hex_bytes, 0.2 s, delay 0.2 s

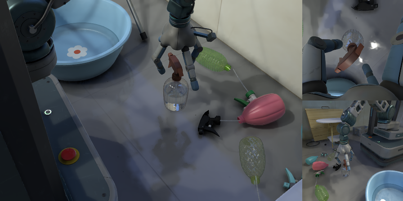R 80 784 920, 0 100 0, -93 0 -38, 75, tips 0 -44 158, 124 0 139, 0 50 158, -124 0 138. Camera 966, 0 72 70, 100 0 0

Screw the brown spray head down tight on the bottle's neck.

800800800800800800C7280085E7F480080080080078F7F4800800800
